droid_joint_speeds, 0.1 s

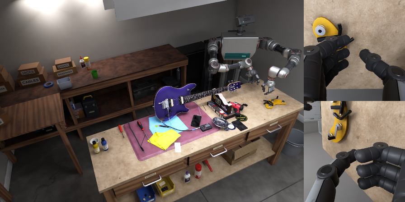R joints 74 6 -103 122 24 -79 -106, 454 167 130, 53 47 -71, -41 -59 -70, 0, tips 0 -1 146, 23 11 108, 0 11 108, -23 11 108. L joints 93 33 -100 72 -80 87 -106, 614 207 140, -10 -3 -99, -79 -60 10, 15, tips 0 18 145, 23 -16 147, 0 -15 147, -23 -16 147. Torso joints 774. Base. Camera 2368 -486 1331, -78 -18 -60, -17 98 -7

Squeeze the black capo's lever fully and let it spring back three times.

done
